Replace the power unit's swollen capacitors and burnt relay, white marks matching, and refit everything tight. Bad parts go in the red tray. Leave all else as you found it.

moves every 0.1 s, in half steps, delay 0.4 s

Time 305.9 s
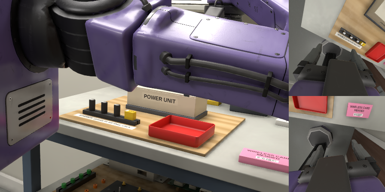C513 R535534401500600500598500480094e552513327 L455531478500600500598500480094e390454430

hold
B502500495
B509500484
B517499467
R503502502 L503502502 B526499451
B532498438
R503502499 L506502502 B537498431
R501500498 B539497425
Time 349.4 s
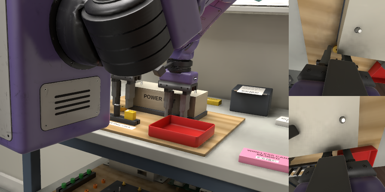C513 R525565474500600500586500449035e543469404 L486564497499600500586500448036e421459487

R543446469500500500500 L556444507500580500500e520522514
R566472454 L579474509499596502500e549544524
R580490444 L594494509500606500500e568558525
R582498442 L598502510500610500500e577566519
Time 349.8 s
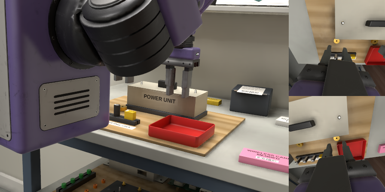C513 R525547473500600500586500449035e542461397 L487543497500600500569500428036e412454485

R567500452 L597502511501610498500e578566510
R548500463 L592500511501608498500e578566503
R530500477 L582500508501594498500e570560497
L564502506501572498500
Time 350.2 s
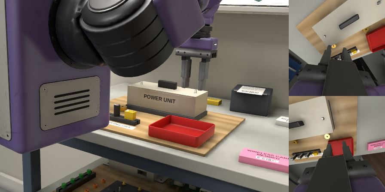C513 R538543464500600501586500449035e548459386 L502539498500600500515500401036e422462489

L541502504501546498500
L520502502501524498500
hold
hold
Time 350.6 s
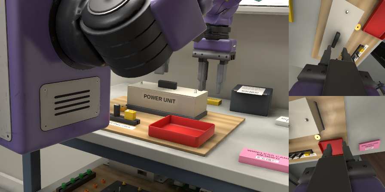C513 R545543459500600500586500449035e551460380 L517539500500600500458500409036e435473489

hold
hold
hold
hold
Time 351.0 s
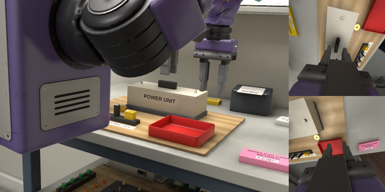C513 R545543459500600500586500449035e551460380 L519540500500600500449500414036e437475488

L498510499500500500493
L500522500
L500538500
L499546502
L499546502
L499538502500498500500
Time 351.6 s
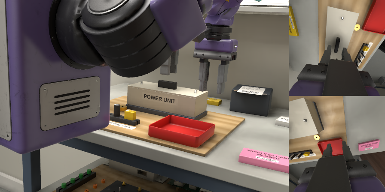C513 R545543459500600500586500449035e551460380 L519540500500600500449500414029e437475488

L500522500
hold
hold
hold
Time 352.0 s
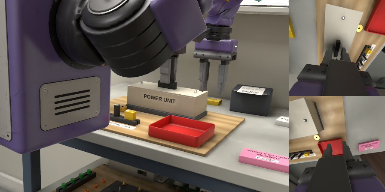C513 R545543459500600500586500449035e551460380 L519548500500600500449500414029e438478489

hold
hold
hold
L500500500500500500470
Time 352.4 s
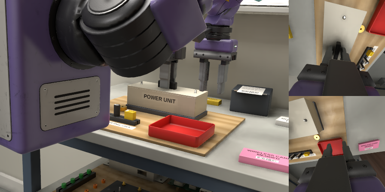C513 R545543459500600500586500449035e551460380 L519550500500600500450500414029e438479489

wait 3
L500494500
L498482499
L500464500
L498444499e498482496
L500428500e496478492
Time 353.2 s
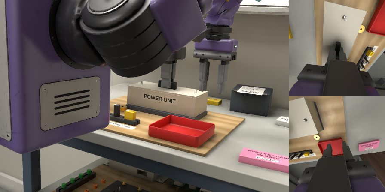C513 R545543459500600500586500449035e551460380 L519550500500600500450500414013e438479489

L498420499e494474491
L496426502500496500500
L491440503500490500500
L476460510500474500500
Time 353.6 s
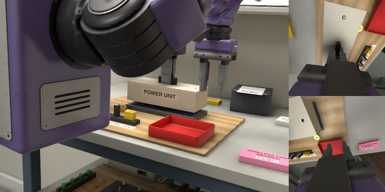C513 R545543459500600500586500449035e551460380 L519544500500600500450500414013e437476488

L457480519500454500500
L443490526500436500500
L433498529500428500500e445470513
L432498531499426502500
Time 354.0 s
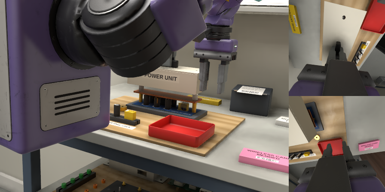C513 R545543459500600500586500449035e551460380 L519532501500600500453500412013e435471487

L432500531499426502500
L432498531499424502500
L432498531500424500500
L432498531500424500500e448472498
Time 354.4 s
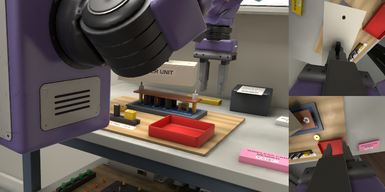C513 R545543459500600500586500449035e551460380 L509530505500600501488501401013e426465489

L432498531500426500500e448476498
L432498531500426500500e452478496
L432498531500426500500e455476491
L437506527500430500500e462480491
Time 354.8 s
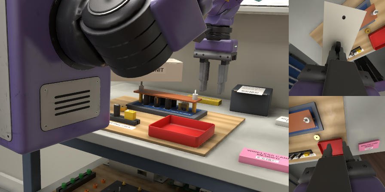C513 R545543459500600500586500449035e551460380 L497530511500600500534500406013e416459489

L448518522499442502500e472488495
L464544514499460502500e485502504
L482574509e501518516
L493594503e511526520
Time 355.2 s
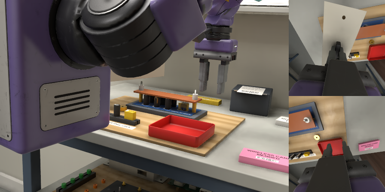C513 R545543459500600500586500449035e551460380 L485530517500600500572500431013e408456488

L500596500e517530521
L501578498e515526517
L498556499
L498532499
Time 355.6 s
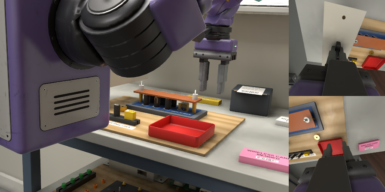C513 R545543459500600500586500449035e551460380 L480539519500600500586500449013e407457490

hold
L501502498
L501498498500500500500
hold
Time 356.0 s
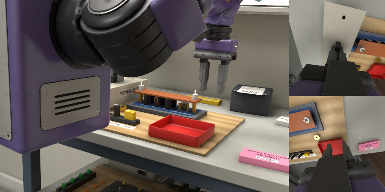C513 R545543459500600500586500449035e551460380 L480553519499600500586500449013e409461492

hold
R498500499500500500491 L500500500500500500513
hold
hold
hold
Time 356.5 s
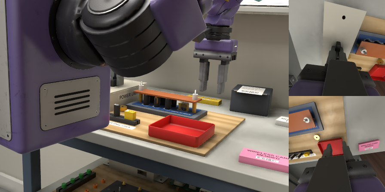C513 R545543459500600500586500449035e551460380 L480554519500600500586500449013e410461492

R500500507 L498492499
R497500518 L498478499
R493500534 L501462498
R490498554 L506450499
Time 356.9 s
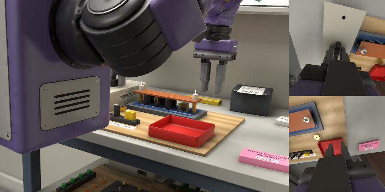C513 R544543459500600500586500449026e551460380 L480554519500600500586500449026e410462492

R484498576 L522454493
R480500596e469528583 L545470485
R478502602e466534588 L570488476
R483502595e466538581 L588500468e572516491
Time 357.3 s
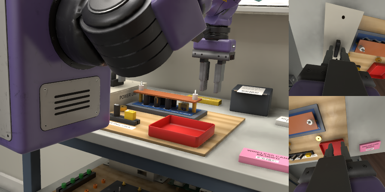C513 R544543464500600500586500449026e550461385 L480548519500600500586500449026e409459491

R485504577 L588500468e570518490
R490506554 L570500473
R493508531 L543498484
L520498492
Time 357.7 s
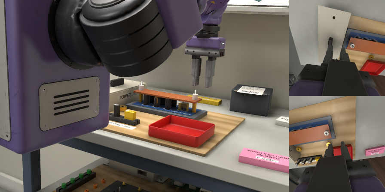C513 R540543481500600499586500449026e544466400 L490544516499600500586500449026e417459488

R498502506
hold
hold
hold
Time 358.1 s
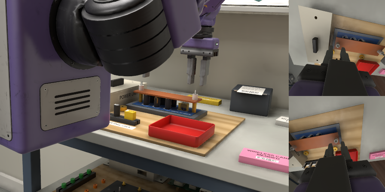C513 R539544488500600500586500449026e541469406 L499545512499600500586501449026e424461487

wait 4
R500510500 L500512500
R500522500 L500524500
R500540500 L500540500
R502548501 L500546500
R502546501 L500546500
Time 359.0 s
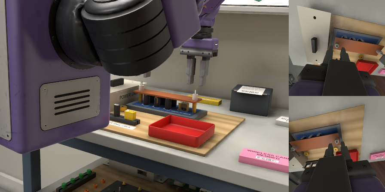C513 R539545488500600500586500449026e541470407 L500545512500600500586500449026e425462487

R500538500 L500538500
R500522500 L500524500
R498510499
hold
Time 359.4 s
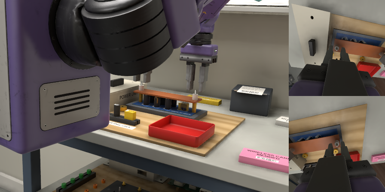C513 R539551488500600500586500449026e541473408 L500551512499600500586500449026e426464488

hold
hold
hold
hold
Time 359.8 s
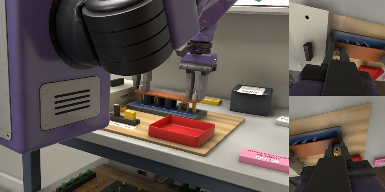C513 R539555488500600500586500449026e541474409 L500555512500600500586500449026e427465488

R500500500500498500486 L500498500500500500486
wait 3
R500492500 L500494500
R500480500 L500482500
R500466500 L500466500
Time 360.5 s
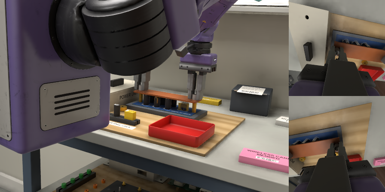C513 R539555488500600500586500450015e541474409 L500555512500600500586500449015e427465488

R500454500 L498454499e488486496
R498452489 L498454489
R497458469e513472468 L496458471
R497474442e525464447 L494474442
R497494413e536462427 L490492415
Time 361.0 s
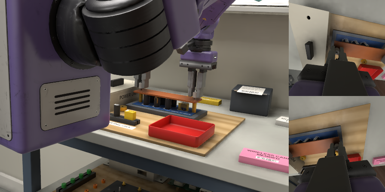C513 R539552489500600500586500450015e541472408 L500552512500600500586500449015e426463488

R495512402e536464423 L490512403
R493524408e533474431 L489526410
R495542431e525492457 L492544434
R496568461e519514486 L495568465
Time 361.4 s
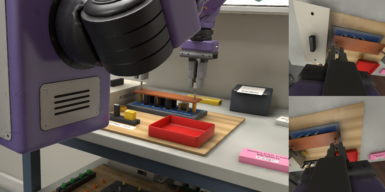C513 R539545484500600500587500450015e542468403 L499546508500600500586500449015e424460486

R499588484e514530512 L497588486
R499594497e509538526 L499594497
R500582500e506534526 L500582500
R500562500 L500560500
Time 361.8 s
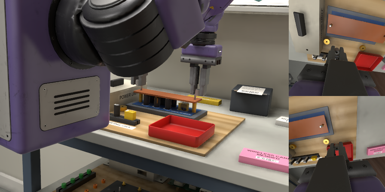C513 R538550467500600501587500450015e549463391 L497550491500600501586501449015e425456482

R498538499 L498536499
hold
hold
L500500500
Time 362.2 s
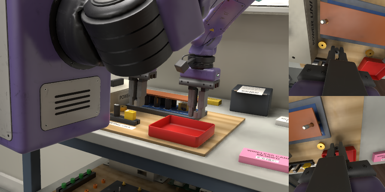C513 R538565467500600500586500450015e550469395 L497566491499600500586501449015e430462484

hold
hold
R501500498500500500540 L500500500500500500510
R500500500500500500540
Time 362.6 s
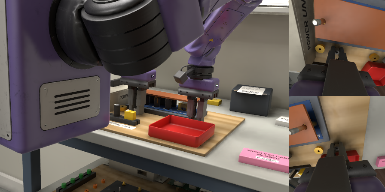C513 R537569467500600500586500450015e550470396 L497569490500600500586500449015e431463484

R500500500500500500540
R500500500500500500512
hold
hold
hold
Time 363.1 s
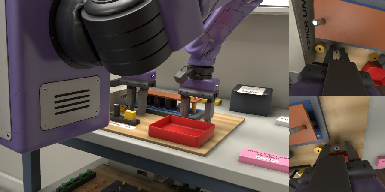C513 R538569467500600500586500450055e550470396 L497569490500600500586500449025e431463484

hold
R500490500 L500492500
R500478500 L500478500
R500454500500496500500 L500454500
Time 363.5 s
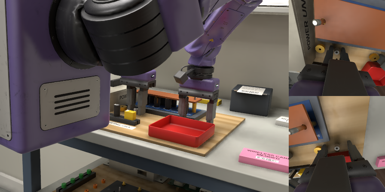C513 R538569466500600500586500450066e550470396 L497569490500600500586500449025e431463484

R500428500500488500500e500474476 L500428500e471470492
R499404502500476500500e500470468 L498406499e464462489
R497392505500464500500e500472468 L497392498e460460484
R490402518500448500500e496484485 L484402489e455456481
R478430538500430500500e493504514 L464426478e448458481
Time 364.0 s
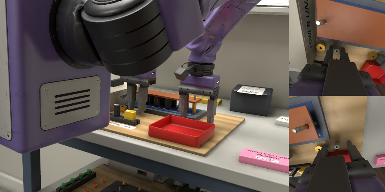C513 R538564467500600500587500451066e550467394 L497564491500600500586500449025e428460483

R465462561500414500500e487524547 L440458463e439460482
R454486580500402500500e480540571 L426482456e435462482
R448496593500394500500e470550582 L426496456e441468483
R446500596500390500500e462558586 L440500461e453478487
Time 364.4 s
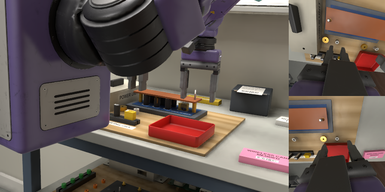C513 R537547468500600501596500473066e550464390 L496547490500600500586500449025e420452481

R448500593500394500500e455558583 L462500474
R451502588500400500500e449558577 L482502487
R459502576503414499500
R469504559503434499500
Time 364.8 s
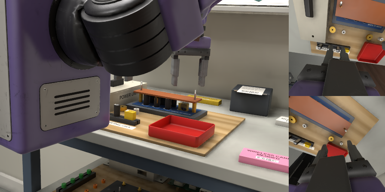C513 R529543482500600500595500532066e545472404 L484543482500600500586500449025e410446478

R479504537503458499500 L498500499
hold
hold
hold
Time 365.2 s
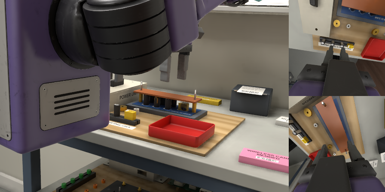C513 R521543497500600499561501579066e537481416 L480543480500600500586500449025e408446477

R502500501500500500500
hold
hold
hold
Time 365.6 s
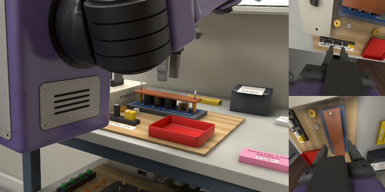C513 R519544500500600500550500586066e535482418 L480543480500600500586500449025e408446477

R500514500
R500530500
R498548499
R498556499
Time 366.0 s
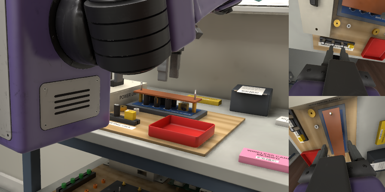C513 R520544500500600500550500586066e535482418 L480543480500600500586500449025e408446477

R500554500
R500548500e505528503
R500528500
hold
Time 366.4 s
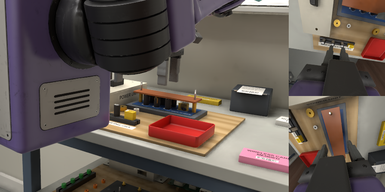C513 R519549500500600500550500586066e535485418 L480543480500600500586500449025e408446477

R500502500
hold
hold
hold
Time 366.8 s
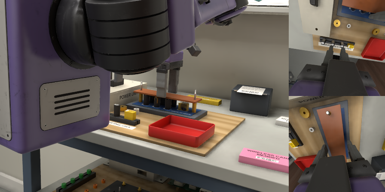C513 R519557500500600500550500586066e536489419 L480543480500600500586500449025e408446477

hold
R500500500500500500482
hold
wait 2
R500492500
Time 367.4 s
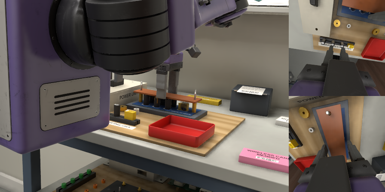C513 R519557500500600500550500586066e536489419 L480543480500600500586500449025e408446477

R500482500
R500464500
R501448498
R505444496500506500500
R515454493500516500500
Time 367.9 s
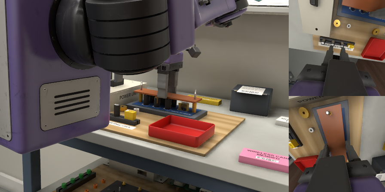C513 R519556500500600500550500586053e535488419 L480543480500600500586500449025e408446477

R530470484500534500500
R546484476500554500500
R558494469500566500500e534482468
R564498467500572500500
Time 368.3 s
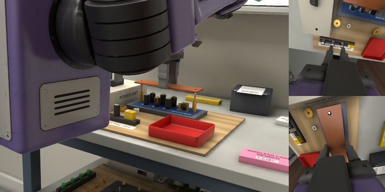C513 R520547500500600500553500585053e535484418 L480543480500600500586500449025e408446477

R566500465500574500500
R564500467500574500500
R563498466500574500500
R564498467500574500500
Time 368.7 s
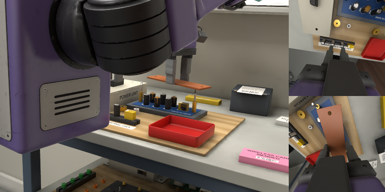C513 R529546495500600500580500561053e540480412 L480543480500600500586500449025e408446477

R564498467500574500500e522484469
R564500467498574499500e521488470
R564500467500574500500
R564498467500574500500
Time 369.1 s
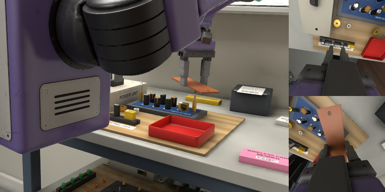C513 R540546489500600501598500519053e545475406 L480543480500600500586500449025e408446477

R559508468500566500500
R547522474500554500500
R531550483498536499500
R517576493500520500500e512532508
